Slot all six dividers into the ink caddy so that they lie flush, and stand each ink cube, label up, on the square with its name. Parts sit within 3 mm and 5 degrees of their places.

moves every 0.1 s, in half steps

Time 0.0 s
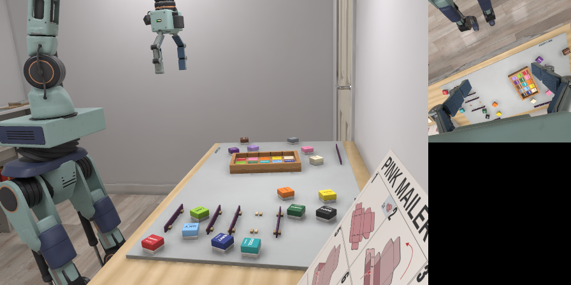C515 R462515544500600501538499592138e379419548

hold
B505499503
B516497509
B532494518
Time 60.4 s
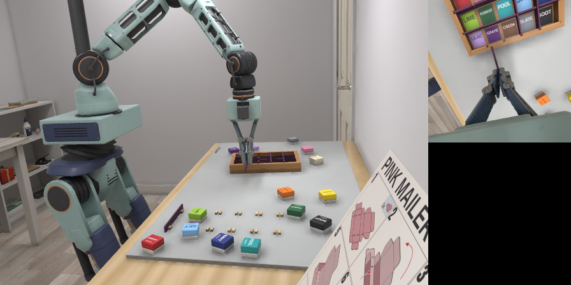C515 R516582519500600500599500483002e469452558

R543502612500496498500e493512568
R541502608500496498500
R538504600
R529508575502498500500
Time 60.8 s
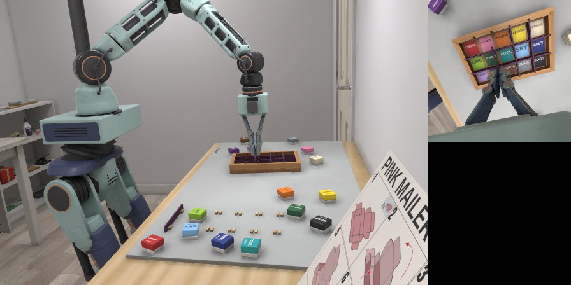C515 R524583540500600499599500485002e467455573

R520512553
R511508526
R504502508
hold
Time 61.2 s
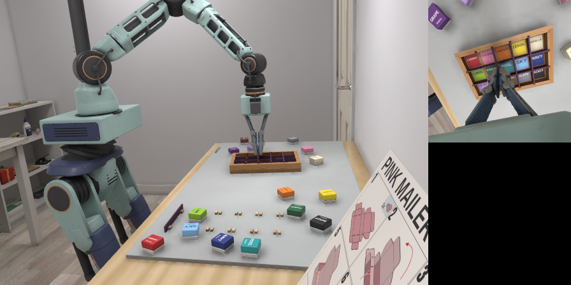C515 R527584547500600500599500486002e467457576

hold
hold
hold
R498506498500498498500
R498512498
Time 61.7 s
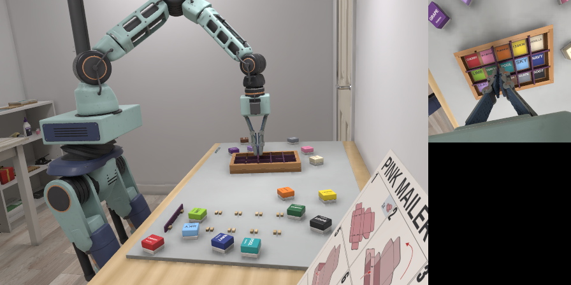C515 R527585547501600500599499487002e467457575

R500514500
R500514502
R500514502
R500516500
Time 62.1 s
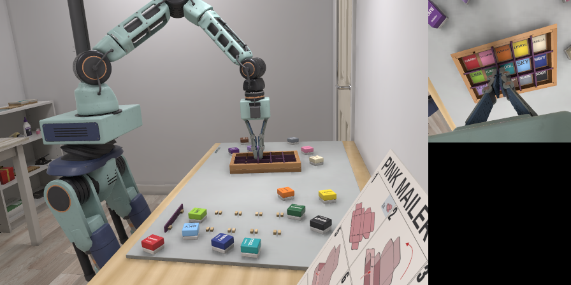C515 R527588547501600500599499487002e469459575

R500518500
R500516500
R500510500
hold
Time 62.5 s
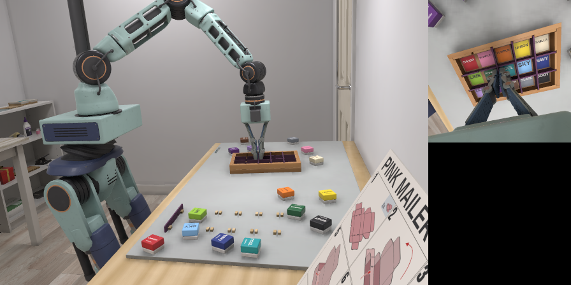C515 R527591547501600500599499487002e470460575

hold
R500504500500500500510
R500504500500500500507
hold
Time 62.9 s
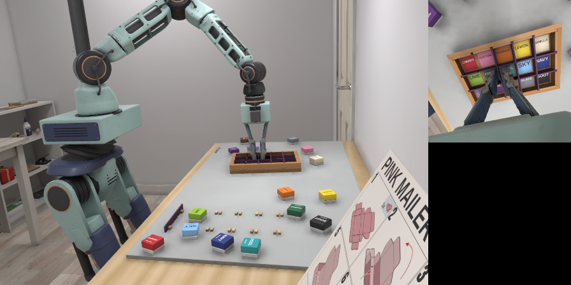C515 R527591547501600500599499487013e470460575

hold
R498496500500500500513
R498488500
R500474498500500500521
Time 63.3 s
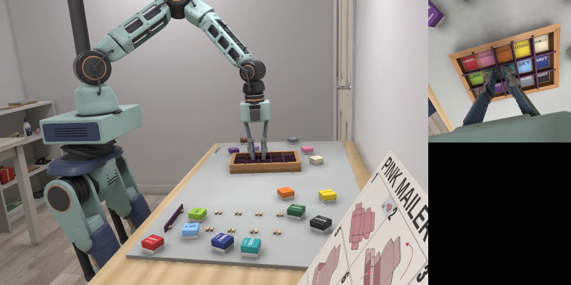C515 R527589547501600501599499487027e469459575

R498460494
R485456475
R462460446500502500500
R443474420500504500500e484462463
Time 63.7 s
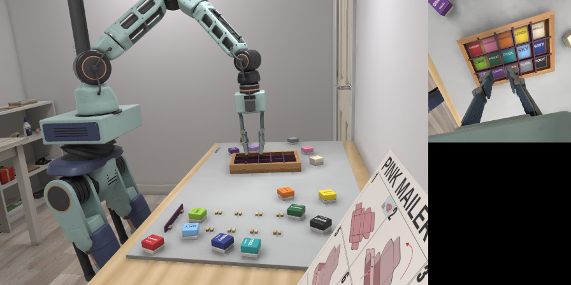C515 R521581538502600500599499486034e465452572

R434488403e490470454
R432496397500504502500
R428498397
R427500393500504502500
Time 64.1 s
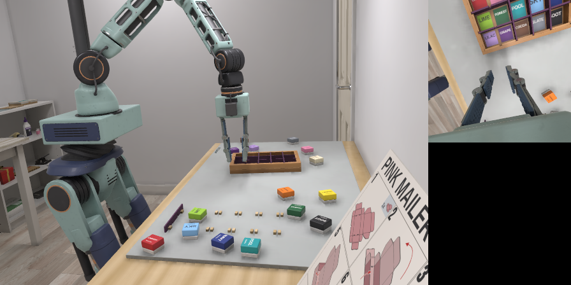C515 R506580516501600501599499484034e463446559

R426500395500504502500
R428500395500504502500
R428500395500504502500
R426502395498504502500e497500436
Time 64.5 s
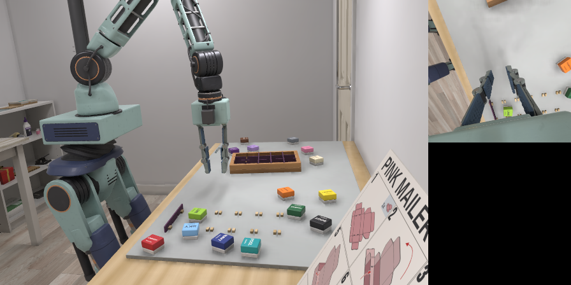C515 R490580493501600501598500481034e462443543

R426502395498504500500e497504436
R428502395498504500500e495506430
R428502395500504502500
R430510399500504502500
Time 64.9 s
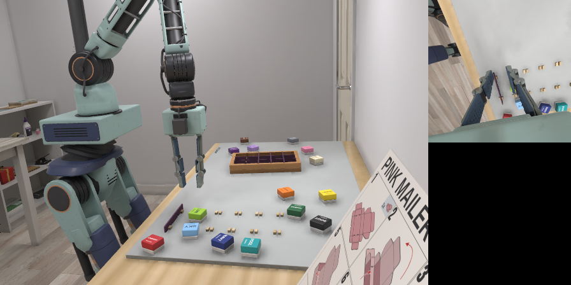C515 R476580472501600501598499478034e460444527

R434522407
R445530424498502502500
R466536451
R485528475498502500500
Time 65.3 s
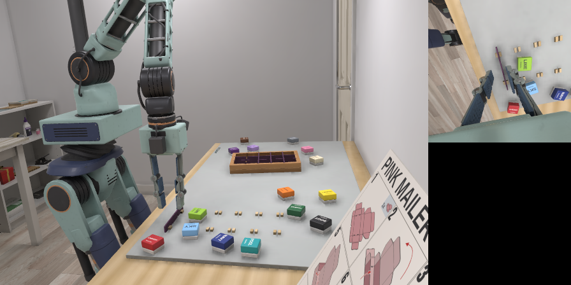C515 R464587455500600501597500476034e460450512

R494514492
hold
hold
hold
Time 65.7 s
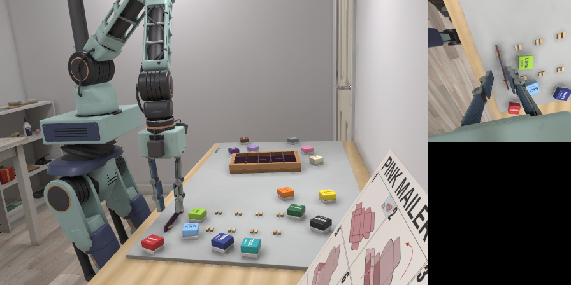C515 R464588454500600500597500476034e460451510

hold
R508506498500500500481
R514514497
R510520496
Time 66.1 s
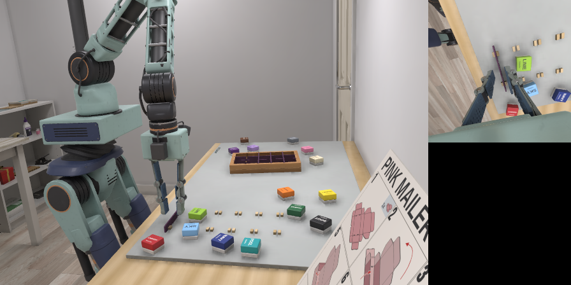C515 R465590454500600500597500476022e461453510

R504520498
R502516500
R500514500
R500510500
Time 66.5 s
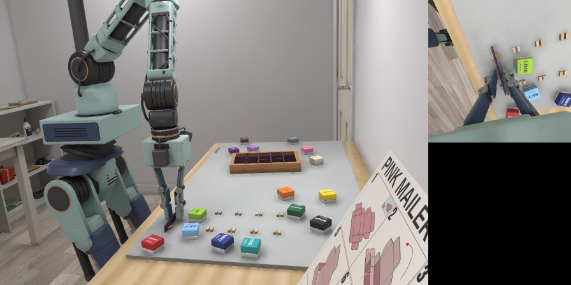C515 R466594454500600500597500476015e462455508

R500506500500500500485
hold
hold
hold
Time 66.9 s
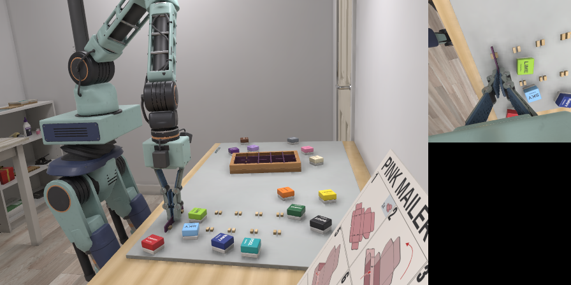C515 R466594454500600500597500476002e462456508

hold
hold
R500498500
R502486500
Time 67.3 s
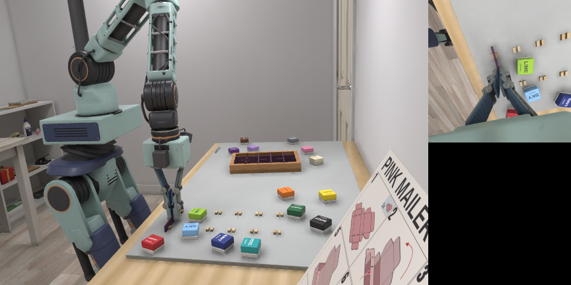C515 R466594454500600500597500476002e462456508

R504472506
R515458525
R526454549500498500500
R543462578
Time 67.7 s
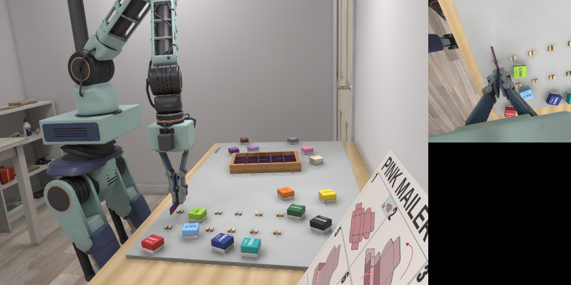C515 R470585462500600500597500477002e461449515

R554474596500496502500e508472588
R559486607e510482589
R559496609500496500500e507488580
R559502609
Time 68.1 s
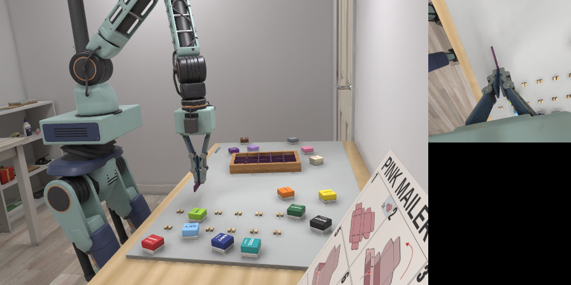C515 R483582485500600500598500479002e462445534

R559500609502496498500
R559500607
R561500611500496500500
R561500613500496500500
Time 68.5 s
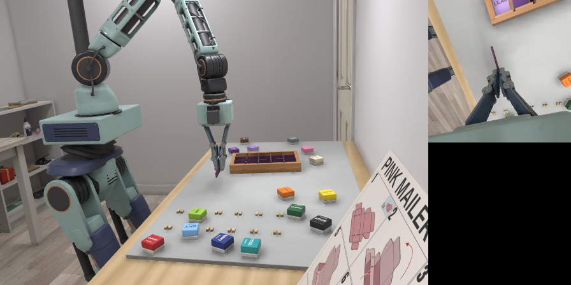C515 R496582509500600499598500482002e462444551

R559500609500496500500
R559500609502496498500
R559502607502496498500e499518568
R556504602
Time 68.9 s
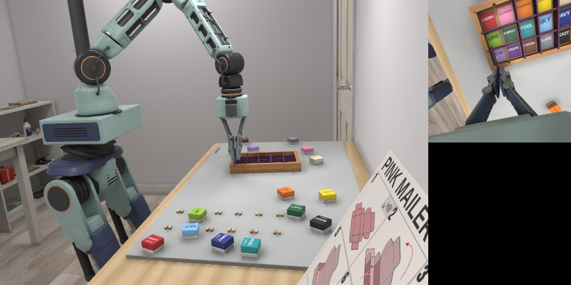C515 R509582533500600500599500485002e462447567

R552504596500498500500
R541508574500496500500
R528512549
R515508525
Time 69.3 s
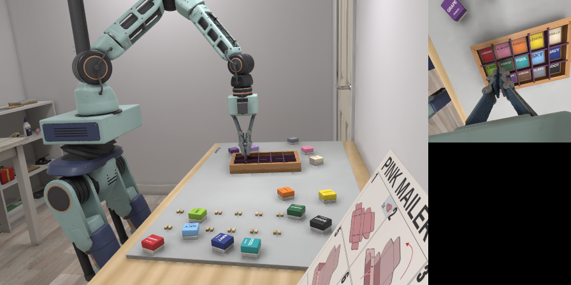C515 R517584548499600499599501487002e463452577

R504502506502500498500
hold
hold
R500500500
hold
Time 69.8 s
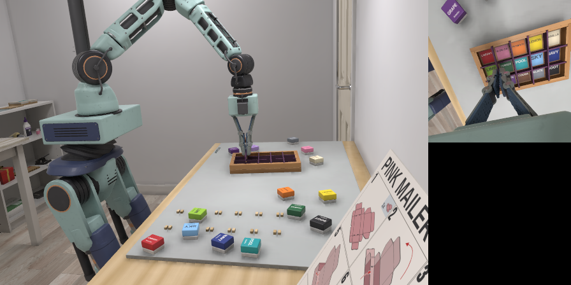C515 R517584548500600500599500486002e463452577

R500504500
R498508498502500500500
R498512498
R498512500
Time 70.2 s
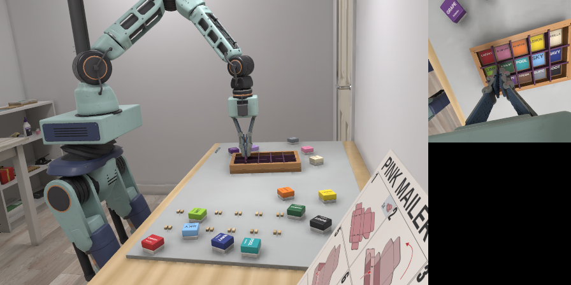C515 R517586548500600501599500487002e464453576

R500514502
R500516500
R500518500
R500518500
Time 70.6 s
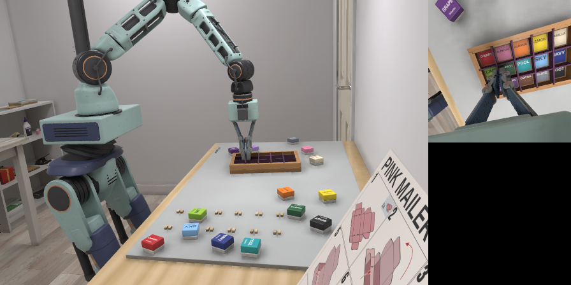C515 R517589548500600501599500486002e465455576

R500514500
hold
hold
R500504500500500500510
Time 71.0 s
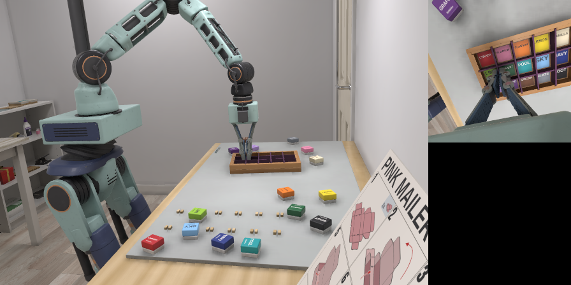C515 R517591548500600501599500486002e466455575

R500504500500500500507
R500502500
hold
R500494500500500500513
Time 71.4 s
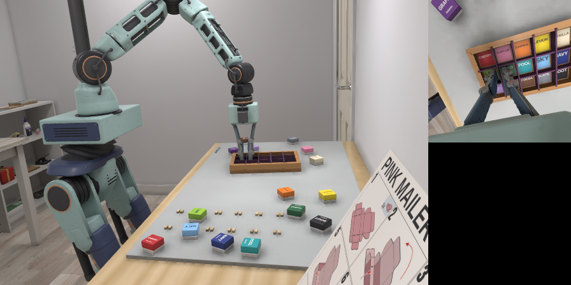C515 R517591548500600501599500486013e466456576

R500486500
R498474498500500500530
R496462494
R489458476500502500500
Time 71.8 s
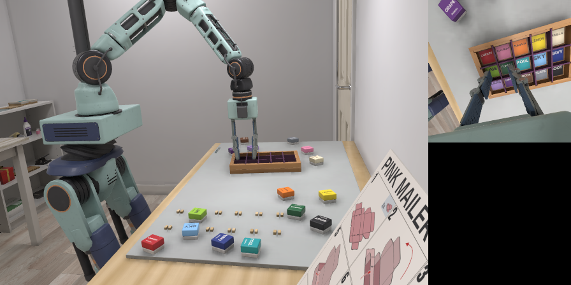C515 R516586547500600501599500486044e463452575

R472462443498506502500
R458474412496510502500
R450486394496512502500
R447494388496512504500e508492454
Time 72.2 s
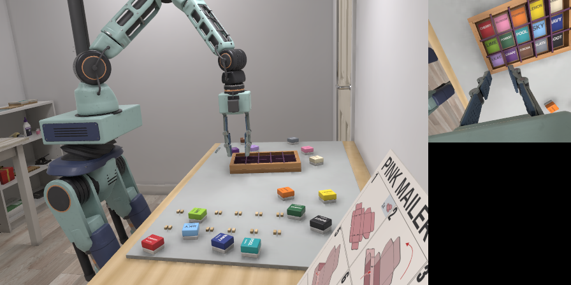C515 R510580533500600499598500481044e461446568

R445498386496512504500e510498454
R443500385496512504500
R443500383496514504500
R445500386494514504500
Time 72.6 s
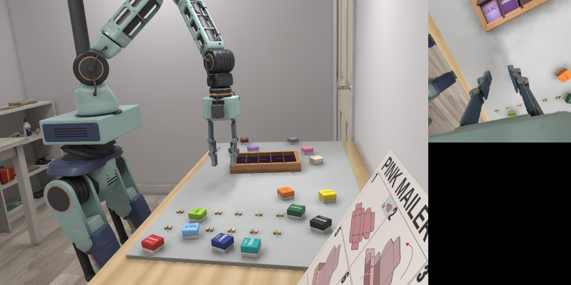C515 R496579505497600497596502471044e463445556

R445502386494512502500
R445500388494512502500
R445500388494512504500
R447500388494512504500
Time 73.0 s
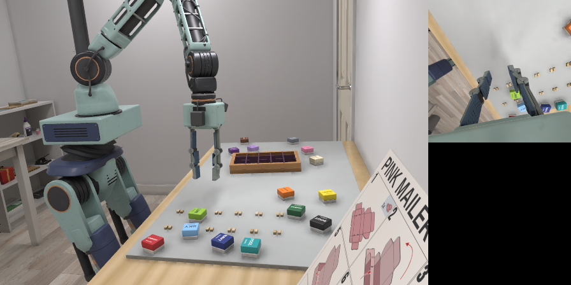C515 R484580480495600493592502462044e465447541

R447500388494512502500e511520436
R445500386494512502500e509522432
R445500386494512502500e505524428
R445502388494512502500e501526428
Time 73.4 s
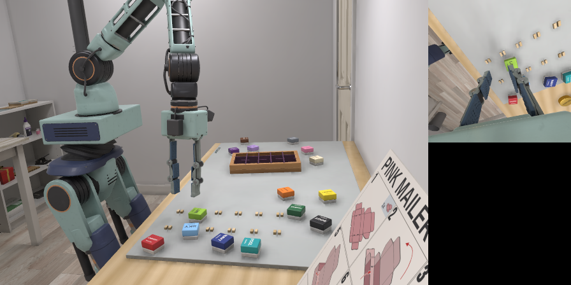C515 R472580455493599490588502453044e467452526

R447502390494512500500e497530428
R449504392494512500500
R450510396494512502500
R458518414494510502500
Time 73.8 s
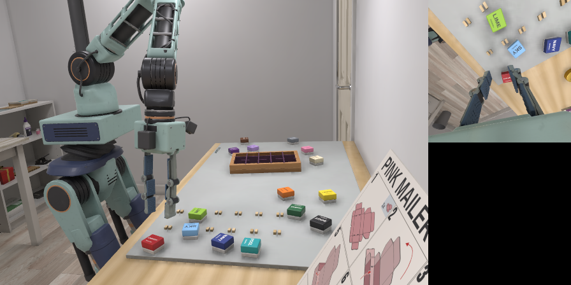C515 R461581431491599488584501445044e466459509

R471524439496506500500
R485520467496504500500
hold
R500502500
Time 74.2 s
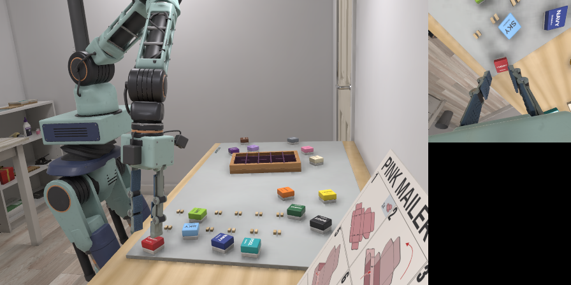C515 R456585422490599486581500442044e465464502

hold
hold
R508504498500500498500
R514510497500500496500
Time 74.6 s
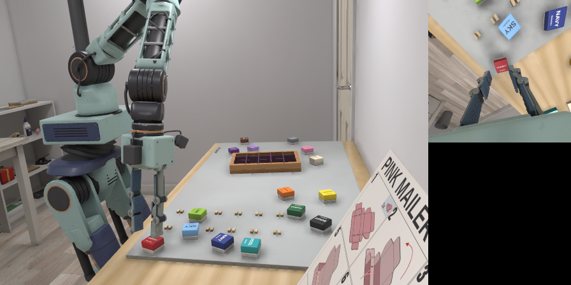C515 R457585422491599486581499442044e465464502

R512516497
R506516498
R502514500
R500510500
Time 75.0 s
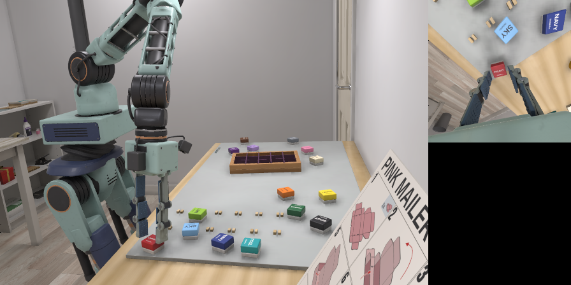C515 R459588421492599486581499442044e465466501

R500508500
R500506500500500500482
hold
hold
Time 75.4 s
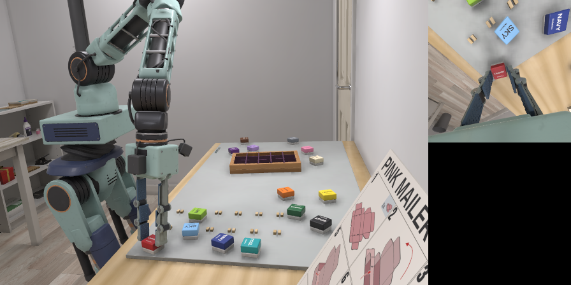C515 R459590421492599486581499442034e466467500

hold
hold
R500500500500500500492
R500498500
R500486502
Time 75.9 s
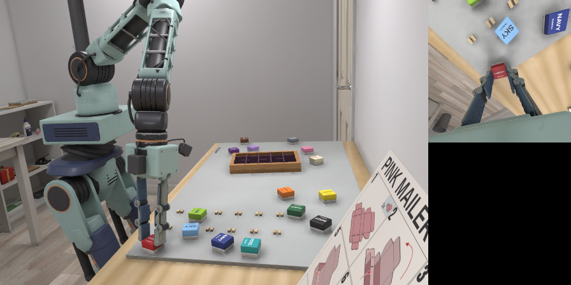C515 R459590421492599486581499442033e466467500

R502470506
R511458526500496500500
R522454553500494500500
R533460581500492502500
